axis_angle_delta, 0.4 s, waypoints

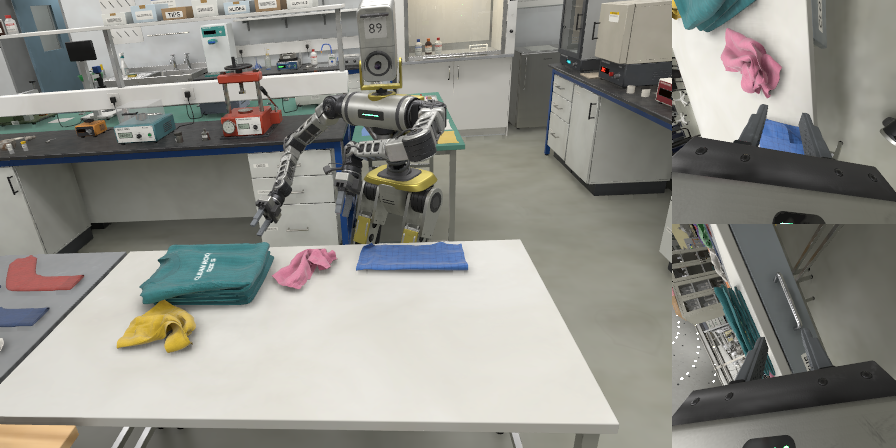R 495 -269 801, 88 20 -44, -43 -9 -90, 48. L 403 94 920, 56 13 -82, -80 -18 -57, 45. Base. Camera 1481 1118 1571, -65 -63 -42, -67 74 -8

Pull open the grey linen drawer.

right position: 1.5 -0.8 -5.4; rotation: 0.18 -0.98 -0.05 13.2
left position: 0.0 0.0 0.0
base: 0.0 0.0 0.0
